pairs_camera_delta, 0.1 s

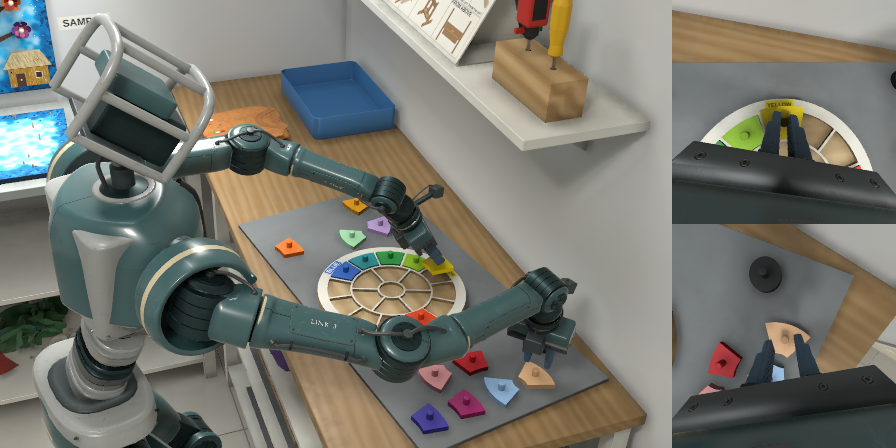R 379 251 1654, 11 67 74, 88 28 -38, 28. L 217 69 1902, 54 61 58, 23 55 -80, 11. Base. Camera 1179, 1 -84 -55

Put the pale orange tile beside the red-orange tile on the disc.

R: position x=-1 y=+1 z=+1 rotation rx=-0.1 ry=-0.1 rz=-0.1 | L: position x=+0 y=+2 z=+1 rotation rx=+0.0 ry=+0.0 rz=+0.1 grip=-11 | base forward=+0 left=+0 turn_left=+0.0
